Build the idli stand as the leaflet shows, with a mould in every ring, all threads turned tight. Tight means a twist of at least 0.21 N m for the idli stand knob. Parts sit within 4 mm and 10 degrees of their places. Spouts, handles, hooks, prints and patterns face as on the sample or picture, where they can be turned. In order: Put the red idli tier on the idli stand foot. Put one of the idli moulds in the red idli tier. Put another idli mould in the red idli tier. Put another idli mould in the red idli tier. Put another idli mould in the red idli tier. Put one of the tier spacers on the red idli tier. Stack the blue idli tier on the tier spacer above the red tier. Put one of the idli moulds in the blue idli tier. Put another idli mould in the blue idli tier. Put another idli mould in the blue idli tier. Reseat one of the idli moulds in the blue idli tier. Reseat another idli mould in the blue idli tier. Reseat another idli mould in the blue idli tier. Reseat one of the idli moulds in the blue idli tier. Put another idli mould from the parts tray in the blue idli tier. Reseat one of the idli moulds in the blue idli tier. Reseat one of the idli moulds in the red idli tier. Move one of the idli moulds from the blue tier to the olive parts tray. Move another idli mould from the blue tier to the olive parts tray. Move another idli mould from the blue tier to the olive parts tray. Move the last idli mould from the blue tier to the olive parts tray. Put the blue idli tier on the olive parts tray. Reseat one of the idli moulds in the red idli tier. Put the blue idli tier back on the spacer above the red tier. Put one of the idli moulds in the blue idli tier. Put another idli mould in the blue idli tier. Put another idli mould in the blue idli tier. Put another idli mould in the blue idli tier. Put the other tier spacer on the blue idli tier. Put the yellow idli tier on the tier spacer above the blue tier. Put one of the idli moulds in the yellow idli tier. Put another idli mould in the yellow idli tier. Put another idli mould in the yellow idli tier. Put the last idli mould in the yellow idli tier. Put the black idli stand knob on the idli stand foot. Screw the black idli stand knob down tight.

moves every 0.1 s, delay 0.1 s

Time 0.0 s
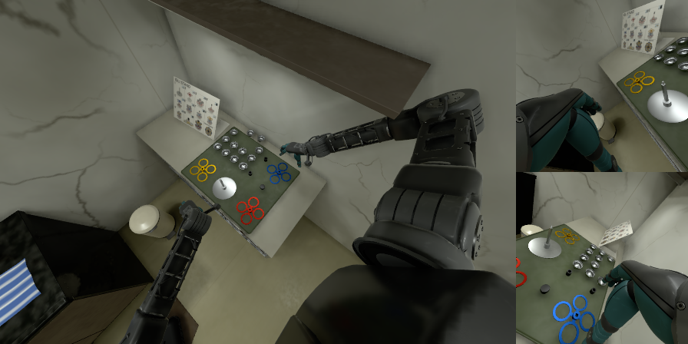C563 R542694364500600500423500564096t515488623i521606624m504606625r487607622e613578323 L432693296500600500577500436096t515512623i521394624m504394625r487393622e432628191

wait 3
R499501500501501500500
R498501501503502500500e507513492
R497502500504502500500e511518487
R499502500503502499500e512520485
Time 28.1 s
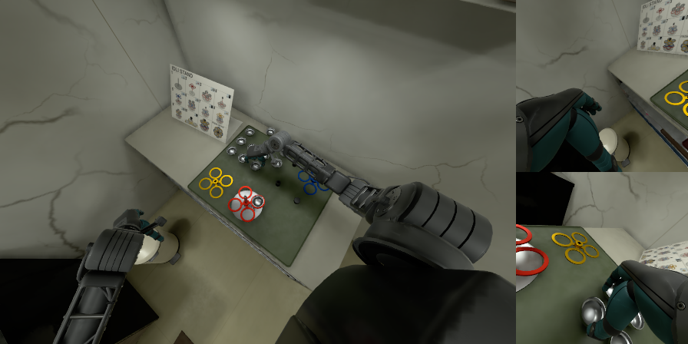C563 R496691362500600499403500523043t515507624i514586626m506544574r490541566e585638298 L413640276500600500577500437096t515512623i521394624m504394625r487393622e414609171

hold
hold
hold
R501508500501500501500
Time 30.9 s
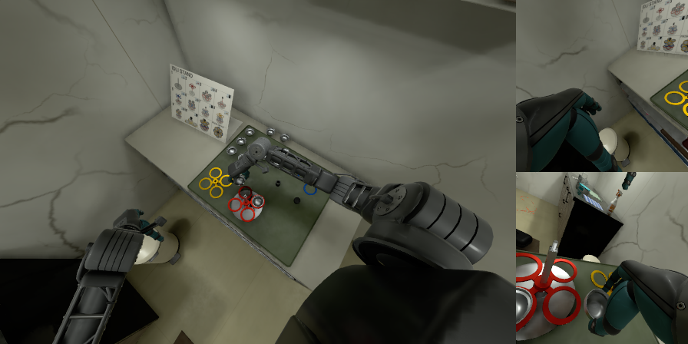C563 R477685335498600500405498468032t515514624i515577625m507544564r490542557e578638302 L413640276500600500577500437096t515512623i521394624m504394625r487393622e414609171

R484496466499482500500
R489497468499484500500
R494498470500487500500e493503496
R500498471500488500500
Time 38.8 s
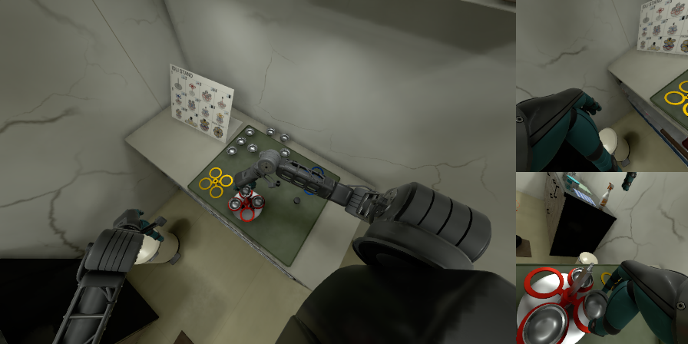C563 R485685324498600499401498484033t515513625i514577625m507545563r490543556e589639292 L413640276500600500577500437096t515512623i521394624m504394625r487393622e414609171

R501509500
R501517501
R501519500
R499514500
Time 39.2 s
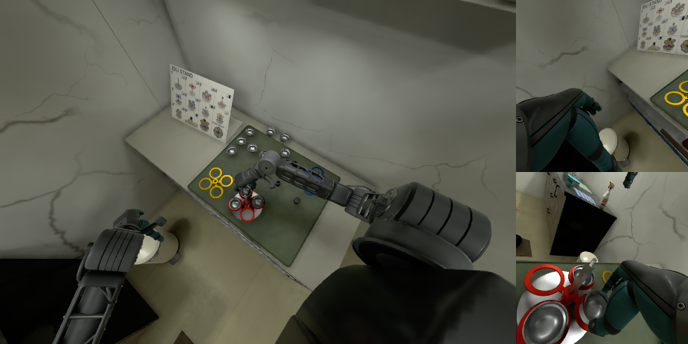C563 R485688325498600499401498484033t515513625i514577625m507545563r490543556e589639292 L413640276500600500577500437096t515512623i521394624m504394625r487393622e414609171

R497509500t500517498i503484498r500501500
R496505500t500513498i502488498
Rt500504500i500496500r499500500
R500500500t501499500i499501500r500499500
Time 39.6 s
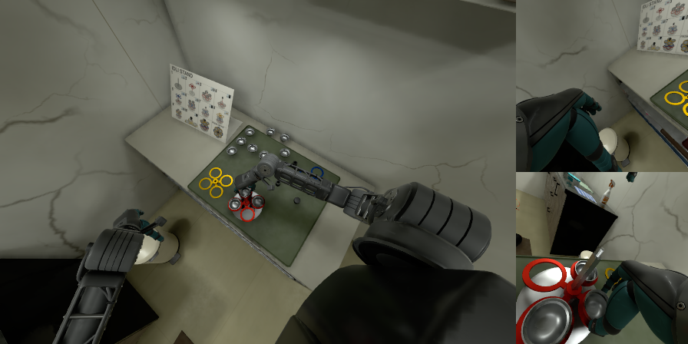C563 R484692325498600499401498484033t514513624i515578625m507545563r490543556e588640291 L413640276500600500577500437096t515512623i521394624m504394625r487393622e414609171

Rt501497500i499503500
Rt501495500i500505500
Rt500495500i500506500m500499505r500499504
Ri501504500m500498507r500498506
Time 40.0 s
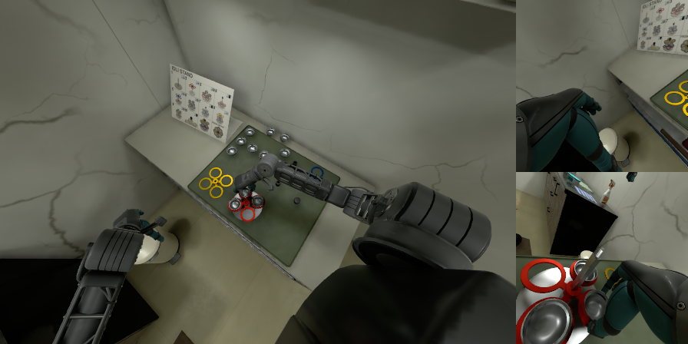C563 R484692325498600499401498484038t515510624i514581625m507545563r490542556e588640291 L413640276500600500577500437096t515512623i521394624m504394625r487393622e414609171

Rt500499500m500499509r500498508
Rt500501500
R501496500t500501500i500502500m500501504r500500504
R501490501
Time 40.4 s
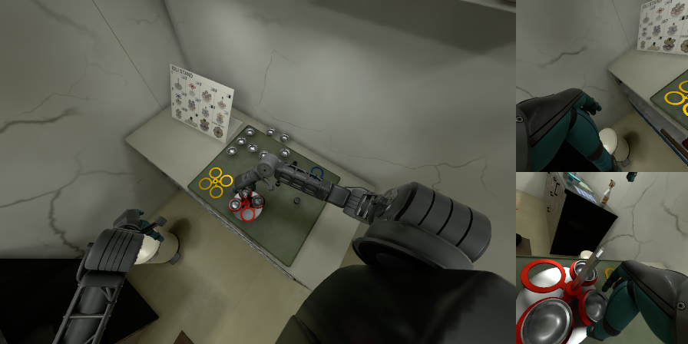C563 R484692325498600499401498484042t515507625i515585625m507543572r490540564e588640291 L413640276500600500577500437096t515512623i521394624m504394625r487393622e414609171

R503487504501501500500i500501500
R507488509501502500500
R515492515502503500500m500500501
R522494522502505500500e514495499
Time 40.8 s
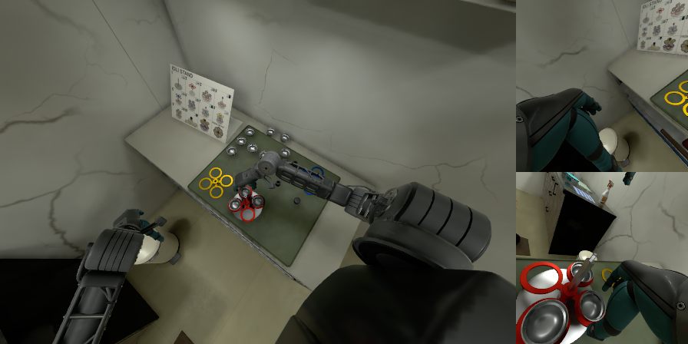C563 R486688326498600500401498486042t515508625i515586625m507544574r490540566e589639292 L413640276500600500577500437096t515512623i521394624m504394625r487393622e414609171

R529497530503508499500
R535499535504510499500
R538501539505511499500
R539502540506512499500
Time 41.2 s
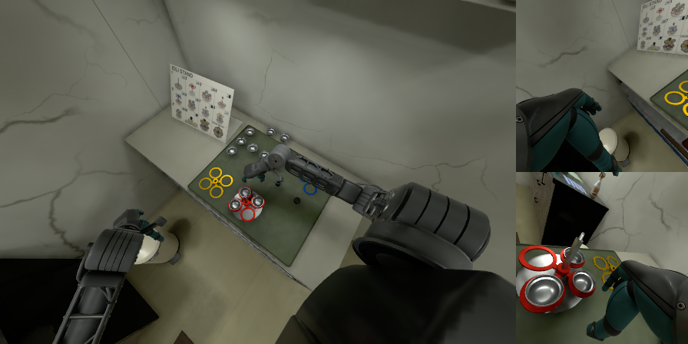C563 R496687337499600504400499495042t515508625i515586625m507544574r490540566e596636292 L413640276500600500577500437096t515512623i521394624m504394625r487393622e414609171

R538503540506512499500e515494494
R538503539506512499500
R537504537505511499500
R534504535504510499500
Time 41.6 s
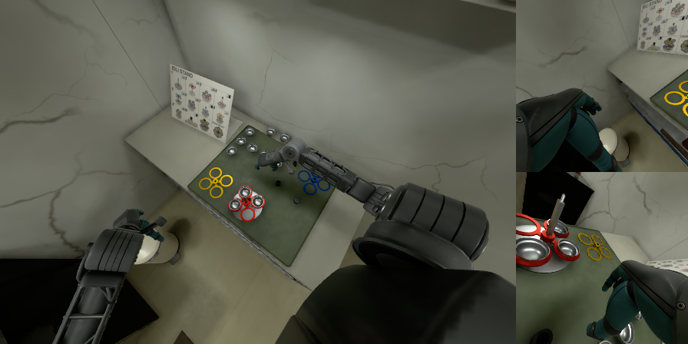C563 R512688354501599512401500512042t515508625i515586625m507544574r490540566e603633290 L413640276500600501577500437096t515512623i521394624m504394625r487393622e414609171

R528506529503507499500
R520507521503505499500
R512507512
hold
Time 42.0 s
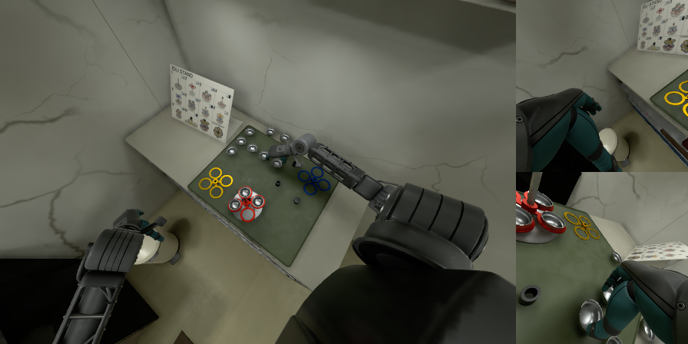C563 R523690366504599516403500522042t515508625i515586625m507544574r490540566e606631290 L413640276500600501577500437096t515512623i521394624m504394625r487393622e414609171

hold
hold
hold
R500507500500501501500
R500514500500501502500
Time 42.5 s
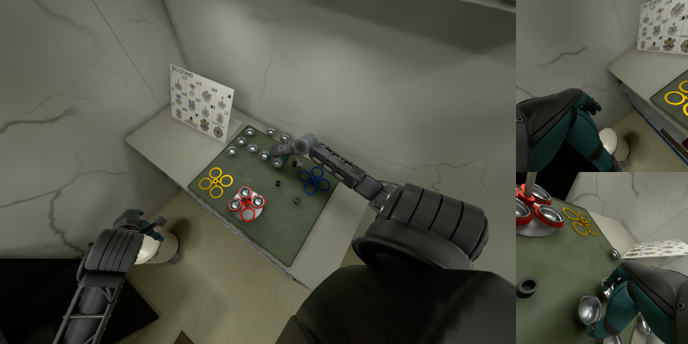C563 R525691367504598517403500523042t515508625i515586625m507544574r490540566e606631290 L413640276500600500577500437096t515512623i521394624m504394625r487393622e414609171

R500518499500500502500
R499515499t500504500i500495500
R500510500
R500506500i500495500
